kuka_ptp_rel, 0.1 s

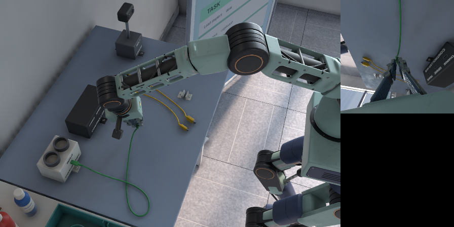R joints -22 57 -6 63 -16 71 93, 621 104 73, -5 -38 -92, 92 34 -19, 9. Torso joints 333. Base. Camera 316 782 1077, 17 -59 -79, -96 -28 0

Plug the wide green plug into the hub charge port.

PTP_REL {A1 0.89, A2 -4.22, A3 0.97, A4 6.12, A5 -1.59, A6 -6.57, A7 -3.38}
GRIP(0.0)
